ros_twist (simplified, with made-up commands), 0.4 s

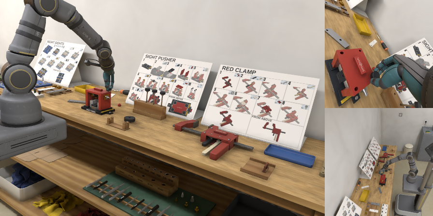R 498 12 117, -1 -1 -100, 91 41 -1, 16, tips 13 25 104, 20 54 105, 6 54 106. Base. Camera -444 -924 422, 80 53 -28, 57 -82 7

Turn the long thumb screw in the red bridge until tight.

twist: {linear: {x: 0.000, y: 0.001, z: 0.000}, angular: {x: 0.01, y: 0.00, z: -1.07}}
gripper: {position: 0.002}
thumb: {thumb_x: 0.000, thumb_y: 0.000, thumb_z: 0.000}
index: {index_x: 0.000, index_y: 0.000, index_z: 0.000}
middle: {middle_x: 0.000, middle_y: 0.000, middle_z: 0.000}
cmd_vel: {linear: {x: 0.000, y: 0.000}, angular: {z: 0.000}}
